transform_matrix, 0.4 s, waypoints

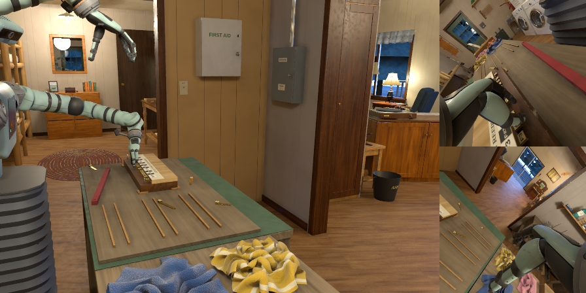R 380 -412 520, 0 0 -100, 100 0 0, 81, tips 13 -10 103, 18 89 104, 3 90 105. L 520 169 68, -6 0 -100, 4 100 0, 14, tips 13 -21 105, 13 -58 106, 6 -37 62. Base. Camera 256 -1380 506, 40 89 -23, 91 -40 1
right matrix: 0.001 1.000 -0.003 0.380 1.000 -0.001 0.003 -0.412 0.003 -0.003 -1.000 0.520; gripper: 0.081; thumb: 0.013 -0.010 0.103; index: 0.018 0.089 0.104; middle: 0.003 0.090 0.105
left matrix: -0.997 0.038 -0.061 0.520 0.038 0.999 0.001 0.169 0.061 -0.001 -0.998 0.068; gripper: 0.014; thumb: 0.013 -0.021 0.105; index: 0.013 -0.058 0.106; middle: 0.006 -0.037 0.062
base: 0.000 0.000 0.000

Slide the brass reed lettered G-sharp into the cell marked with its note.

right matrix: 0.001 1.000 -0.003 0.379 1.000 -0.001 0.003 -0.412 0.003 -0.003 -1.000 0.521
left matrix: -0.905 0.425 -0.036 0.456 0.425 0.905 0.017 0.230 0.040 0.001 -0.999 0.092; index: 0.012 -0.058 0.106
